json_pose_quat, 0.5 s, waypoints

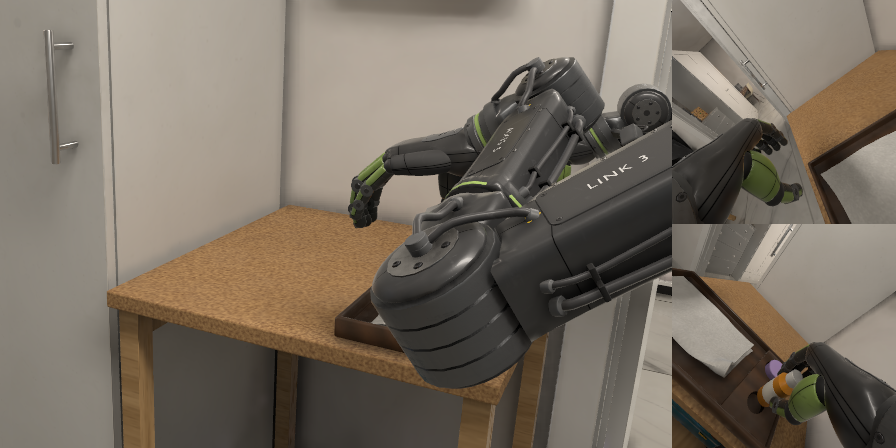R 359 -338 98, 25 -1 -97, 95 21 24, 27, tips 15 24 124, 21 67 125, 4 65 125, -12 60 122, -27 63 109. L 429 15 151, 28 -5 -96, -96 0 -28, 60, tips 15 -9 125, 21 -85 126, 4 -84 125, -12 -84 122, -28 -87 109. Base. Camera 174 774 389, 38 -88 -29, -91 -42 5
{"right": {"position": [0.359, -0.338, 0.098], "rotation": [0.098, 0.626, 0.770, 0.076], "gripper": 0.027, "thumb": [0.015, 0.024, 0.124], "index": [0.021, 0.067, 0.125], "middle": [0.004, 0.065, 0.125], "ring": [-0.012, 0.060, 0.122], "little": [-0.027, 0.063, 0.109]}, "left": {"position": [0.429, 0.015, 0.151], "rotation": [0.081, -0.696, 0.704, -0.118], "gripper": 0.060, "thumb": [0.015, -0.009, 0.125], "index": [0.021, -0.085, 0.126], "middle": [0.004, -0.084, 0.125], "ring": [-0.012, -0.084, 0.122], "little": [-0.028, -0.087, 0.109]}, "base": [0.000, 0.000, 0.000]}

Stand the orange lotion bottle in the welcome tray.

{"right": {"position": [0.358, -0.336, 0.082], "rotation": [0.097, 0.628, 0.769, 0.074], "gripper": 0.013, "thumb": [0.017, 0.045, 0.118], "index": [0.020, 0.054, 0.121], "middle": [0.004, 0.060, 0.122], "ring": [-0.012, 0.061, 0.122]}, "left": {"gripper": 0.061, "thumb": [0.015, -0.008, 0.125], "index": [0.021, -0.085, 0.125], "ring": [-0.013, -0.084, 0.122]}}
